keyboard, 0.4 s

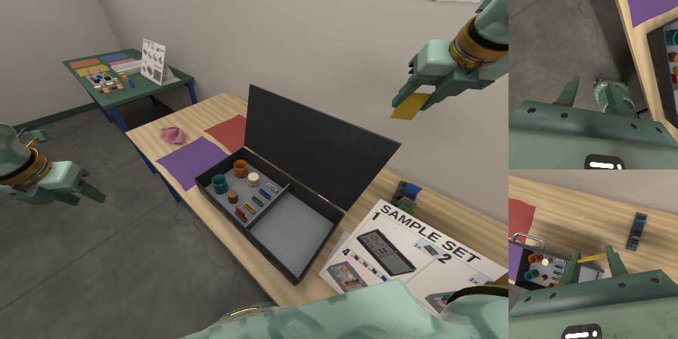R 346 178 359, 13 88 45, 96 -1 -27, 45. L -406 352 222, -2 99 17, 99 0 13, 50. Base. Head -12 48. Camera 613, 0 74 67, 100 0 0

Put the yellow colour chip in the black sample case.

R> a85 r7 q4 x6
